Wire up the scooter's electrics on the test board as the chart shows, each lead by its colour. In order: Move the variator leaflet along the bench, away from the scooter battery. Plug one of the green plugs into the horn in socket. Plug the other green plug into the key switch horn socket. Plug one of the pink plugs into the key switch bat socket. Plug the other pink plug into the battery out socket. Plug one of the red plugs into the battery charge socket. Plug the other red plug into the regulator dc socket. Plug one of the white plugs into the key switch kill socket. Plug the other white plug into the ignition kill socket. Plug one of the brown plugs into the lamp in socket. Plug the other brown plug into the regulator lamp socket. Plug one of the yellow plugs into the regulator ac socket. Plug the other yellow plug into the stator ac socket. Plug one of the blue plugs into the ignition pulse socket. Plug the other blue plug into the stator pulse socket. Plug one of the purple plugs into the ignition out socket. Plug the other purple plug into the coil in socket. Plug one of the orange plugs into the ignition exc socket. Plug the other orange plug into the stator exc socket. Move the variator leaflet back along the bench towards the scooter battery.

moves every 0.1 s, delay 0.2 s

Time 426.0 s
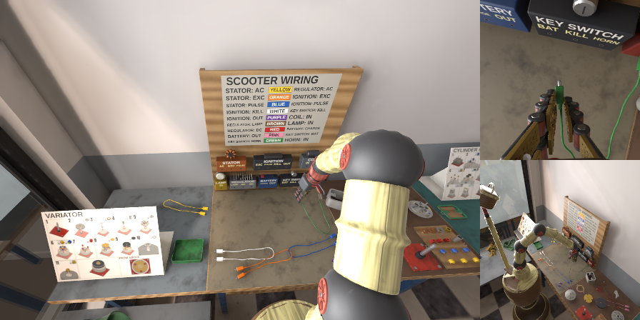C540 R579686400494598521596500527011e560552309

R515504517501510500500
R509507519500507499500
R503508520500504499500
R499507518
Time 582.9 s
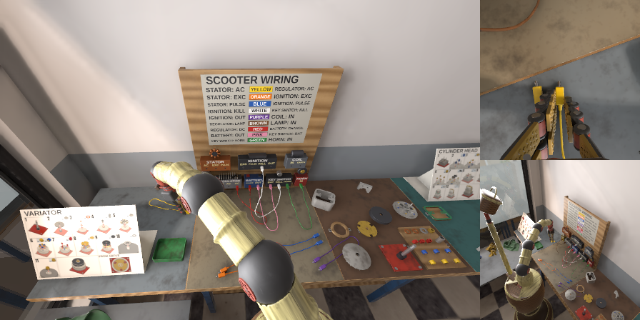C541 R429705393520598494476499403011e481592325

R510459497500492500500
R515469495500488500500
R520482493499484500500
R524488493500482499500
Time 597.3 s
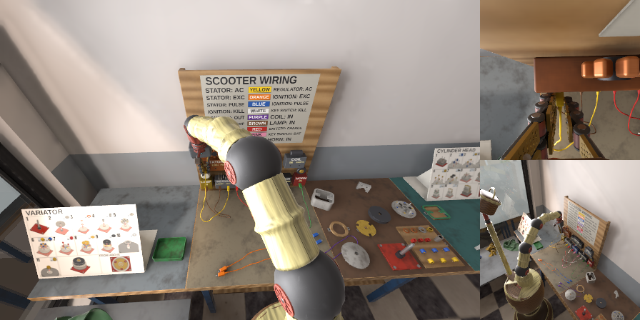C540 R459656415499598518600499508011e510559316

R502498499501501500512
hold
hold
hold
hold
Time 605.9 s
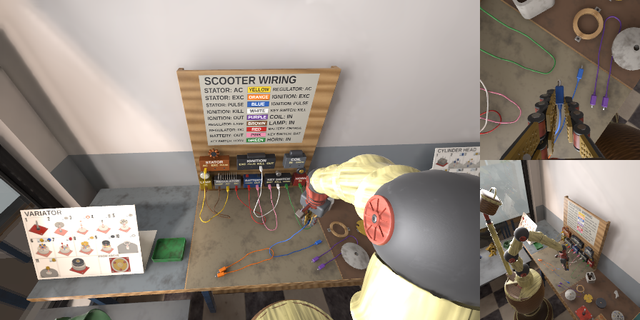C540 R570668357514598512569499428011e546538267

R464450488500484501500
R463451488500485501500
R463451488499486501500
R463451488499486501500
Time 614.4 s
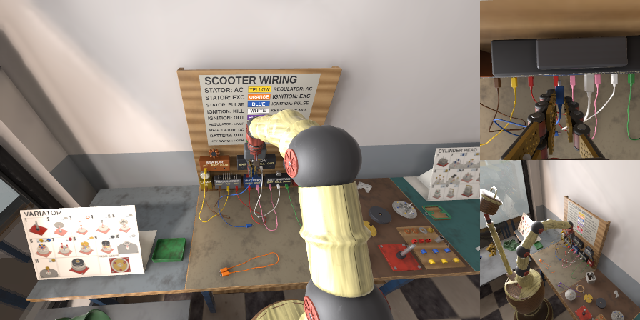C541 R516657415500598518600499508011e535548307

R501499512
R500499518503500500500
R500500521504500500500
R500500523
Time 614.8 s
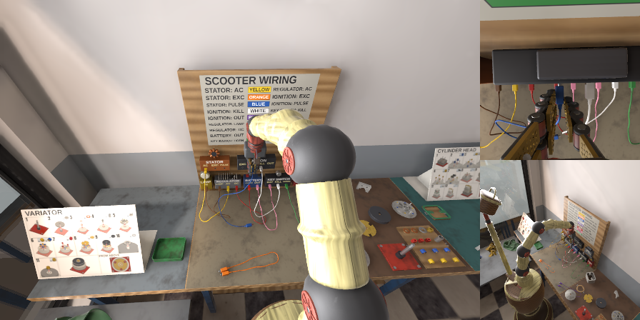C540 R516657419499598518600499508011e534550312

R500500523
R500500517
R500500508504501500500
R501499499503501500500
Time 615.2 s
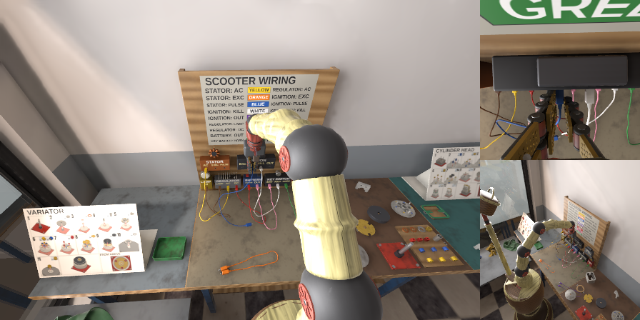C540 R516656422499599517600499508011e534552317

R501499497502500500500
hold
hold
R501499501
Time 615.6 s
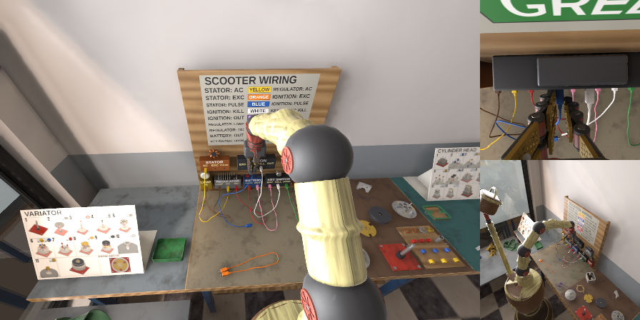C540 R516657418499598518600499508011e534550310

R501499503501500500512
hold
R501499503
hold
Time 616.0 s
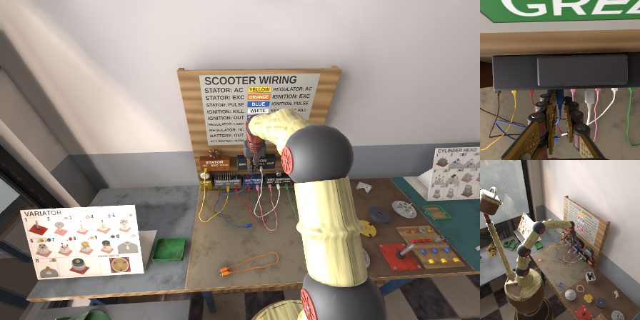C540 R516657419499598518600499508012e534550311

hold
hold
R501497498
R501495497
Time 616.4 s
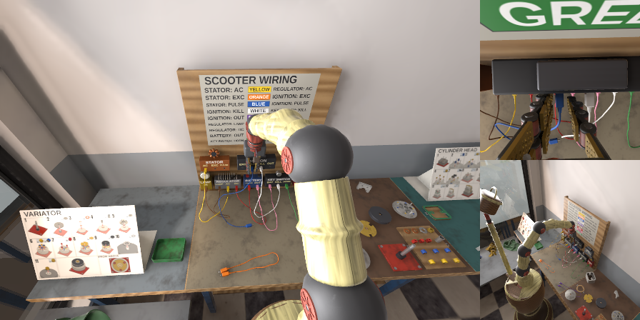C541 R516657419499598519600499508023e534550310

R501492494
R501486487
R502481480500501500500
R502478472500503500500
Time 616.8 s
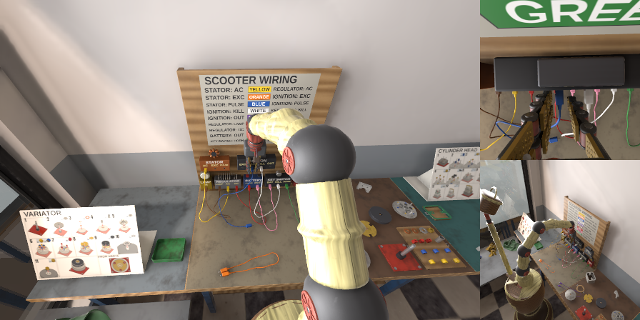C541 R516654416499598519600499508023e535548307

R501480468500505500500
R500487468499509500500
R499496471499513500500
R498504475499517500500
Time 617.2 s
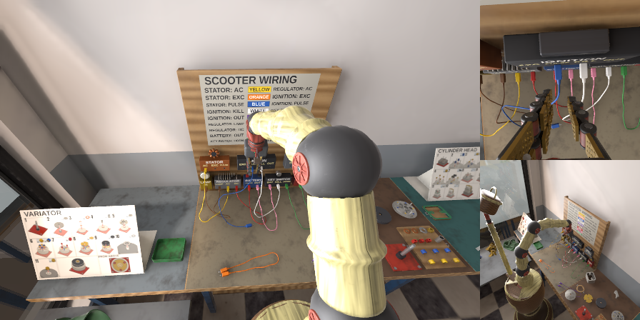C540 R517647406501598519600499501023e536543296

R497508477499519500500
R497509478499520500500
R497509478500520500500
R497509478500520500500
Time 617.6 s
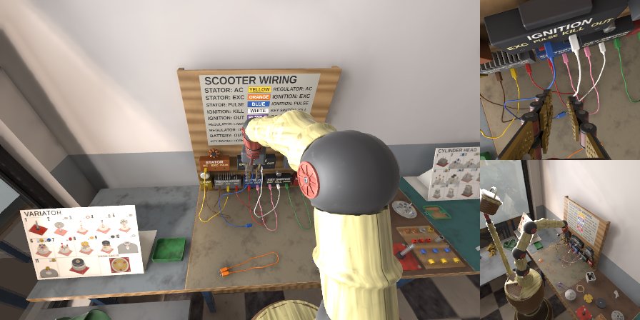C540 R515650396505598518597499476023e535541290

R497509479500520501500
R497509479499520501500
R497509479499520500500
R497509479499521500500
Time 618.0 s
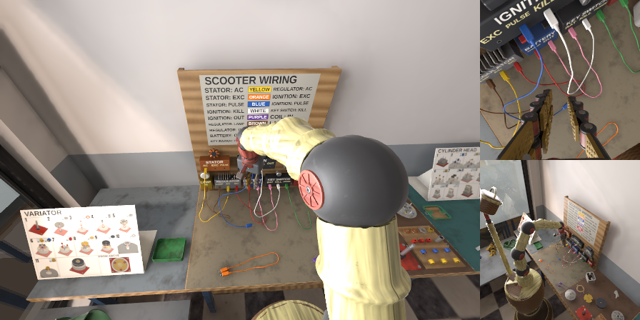C540 R514654388509598516587500451023e535541287

R497509479500521500500
R497511479500520500500
R497513480500520500500
R497519483499520501500
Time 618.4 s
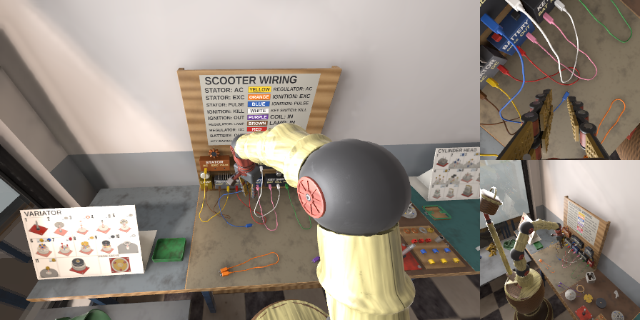C540 R512660379514598512567499426023e534541285

R497527487499521501500
R497537492499521501500
R496542496500520500500
R496541498500517500500
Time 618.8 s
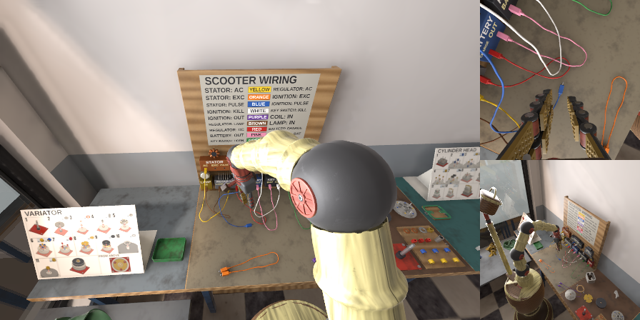C540 R510672375516598506543499410023e531543289

R497536498501515500500
R499525498501511501500
R500516498501507501500
R501506499500503501500
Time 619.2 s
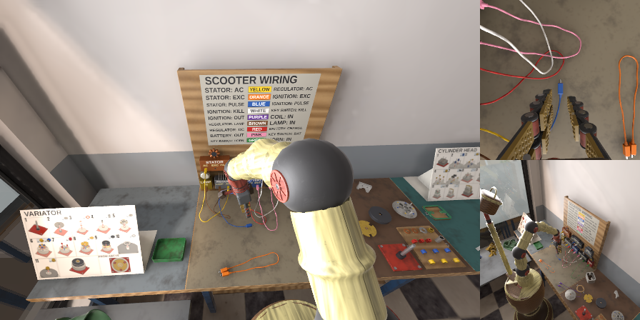C540 R509686374517598503525499403023e527549298

hold
hold
hold
R501505500
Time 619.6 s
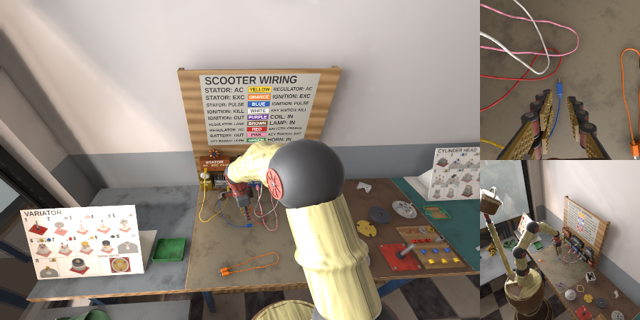C540 R509687374517599503524499403023e527550299

R501514500
R502527499
R502534499
R502537499
R501533499
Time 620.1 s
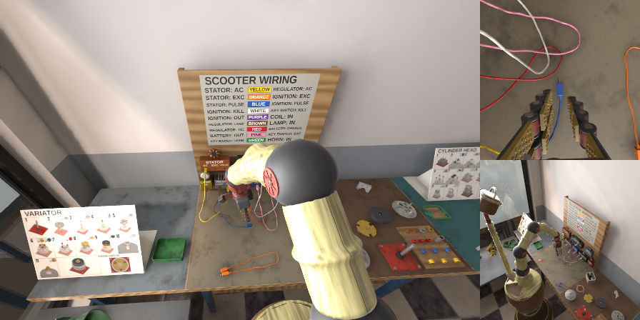C540 R509695375517599503524499403023e525554305

R501526499
R501518499
R502511499
R501506499
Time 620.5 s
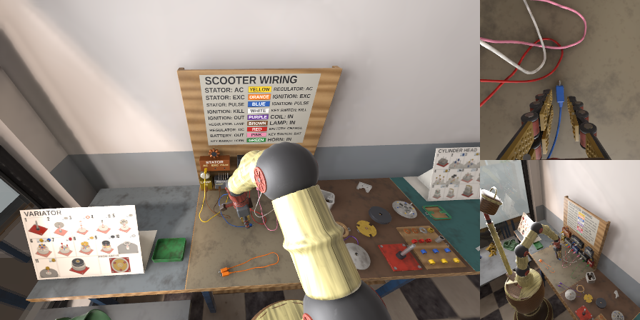C540 R509707374517599503524498403023e522559310

R501503499500500500477
hold
hold
hold
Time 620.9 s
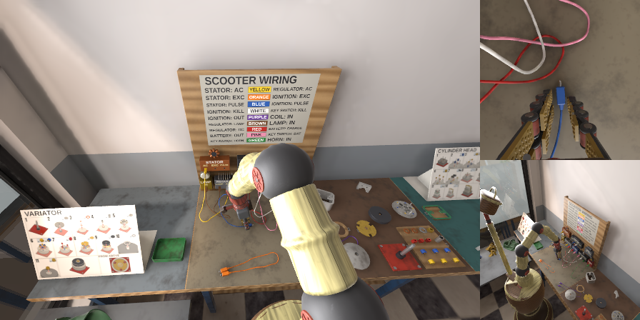C540 R509709375516599504524500403023e522560312

hold
hold
hold
hold
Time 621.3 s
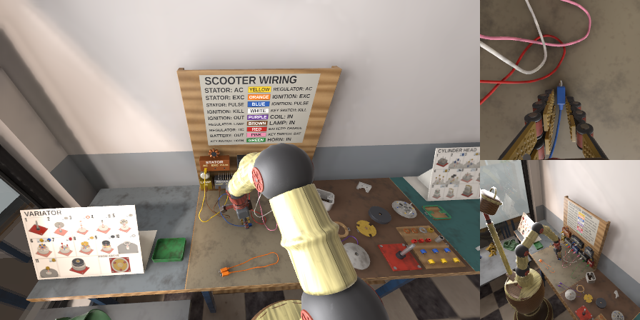C540 R509709375516599504523500403013e522560311

hold
hold
hold
hold
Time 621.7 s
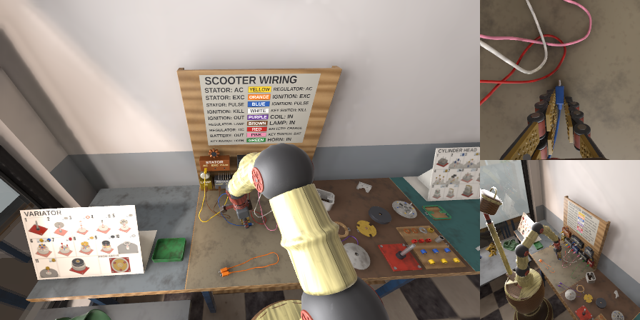C540 R509709375516599504523500403012e522560311

hold
hold
R502499496
R502493496
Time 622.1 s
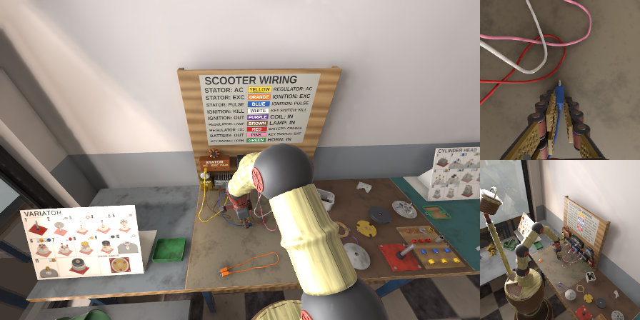C540 R509709375516599504523500403011e522560311

R502482497
R501469500500499500500
R500458501501498500500
R499454501500497500500
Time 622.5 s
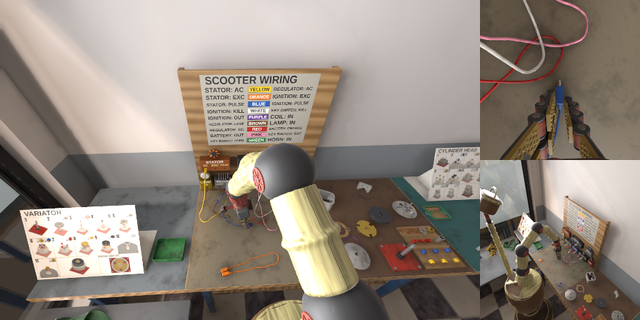C540 R509704374517599503524499403011e523557307

R497455503500493500500
R494462506499489500500
R491470509499485500500
R489476511500482500500
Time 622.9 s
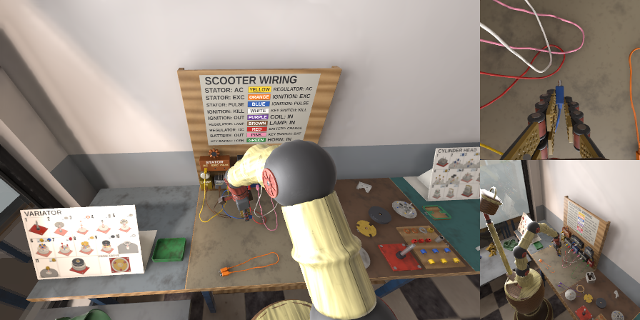C540 R508689376516599505531500405011e526550299

R488479512500480500500
R488480511500480500500
R488479511500480500500
R488480512501480500500
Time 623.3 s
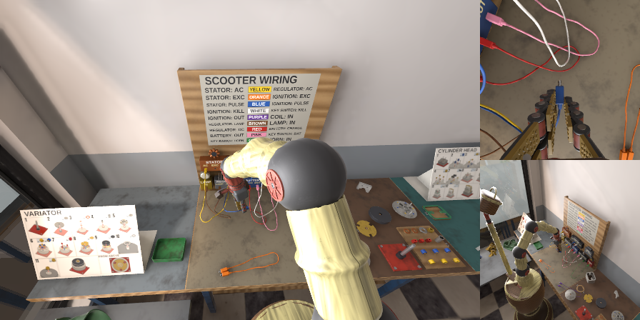C540 R503679380515598509553499415011e526548297

R488480512501479500500
R488480512500479500500
R488479512500480500500
R488480511500480500500
